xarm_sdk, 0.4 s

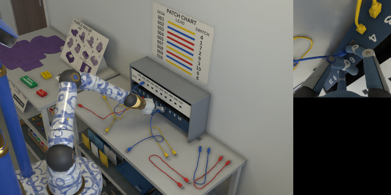R 678 221 86, 75 9 -65, 65 10 76, 30, tips 0 28 101, 18 9 145, -19 9 145. Base. Camera -183 -1025 1291, 43 68 -59, 85 -53 0
arm.set_servo_cartesian([677.8, 220.7, 86.3, 130.8, 1.1, 97.6])
arm.set_gripper_position(181)
arm.move_thumb(0.0, 28.3, 101.2)
arm.move_index(18.2, 9.0, 145.1)
arm.move_middle(-18.6, 9.3, 145.2)
base.move(0.0, 0.0, 0.0)

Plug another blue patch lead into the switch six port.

arm.set_servo_cartesian([678.5, 220.8, 86.1, 130.8, 1.1, 97.6])
arm.set_gripper_position(200)
arm.move_thumb(0.0, 28.2, 102.3)
arm.move_index(19.4, 14.7, 148.5)
arm.move_middle(-18.0, 13.9, 148.5)
base.move(0.2, 0.0, 0.0)
